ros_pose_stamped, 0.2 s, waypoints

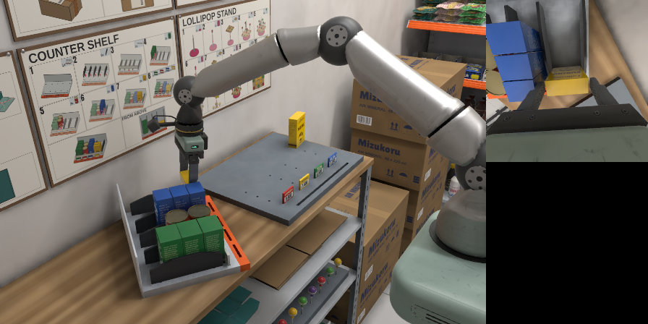R 683 165 124, 6 8 -99, 85 -52 1, 82. Base. Camera -77 885 688, 56 -69 -45, -79 -61 -3
pose: {position: {x: 0.6833, y: 0.1651, z: 0.1241}, orientation: {x: -0.872, y: -0.487, z: -0.045, w: 0.022}}
gripper: {position: 0.0818}
base: {forward: 0.0000, left: 0.0000, turn_left: 0.000}

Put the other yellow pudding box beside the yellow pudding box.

pose: {position: {x: 0.6833, y: 0.1651, z: 0.1411}, orientation: {x: -0.872, y: -0.487, z: -0.045, w: 0.022}}
